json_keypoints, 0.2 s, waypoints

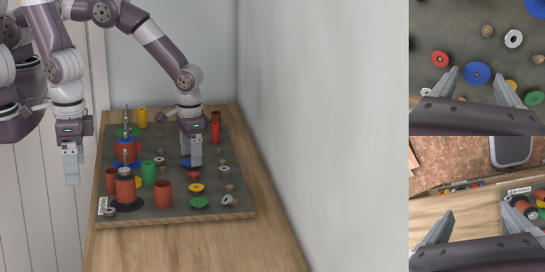R 261 -400 205, 0 0 -100, 0 100 0, 94. L 528 -39 50, 0 0 -100, -26 96 0, 71. Base. Camera 428 -1650 798, 8 92 -39, 100 -10 -2
{"right": {"points": [261.5, -400.3, 324.8, 261.3, -457.1, 204.6, 261.3, -343.1, 204.9]}, "left": {"points": [528.4, -39.1, 170.5, 516.3, 4.9, 50.4, 540.4, -83.2, 50.5]}, "base": [0.0, 0.0, 0.000]}

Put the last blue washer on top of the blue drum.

{"right": {"points": [261.4, -400.4, 324.7, 261.2, -457.3, 204.7, 261.2, -343.3, 204.8]}, "left": {"points": [528.6, -39.0, 159.7, 517.3, 5.2, 39.7, 540.1, -83.3, 39.8]}, "base": [-0.1, 0.0, 0.000]}
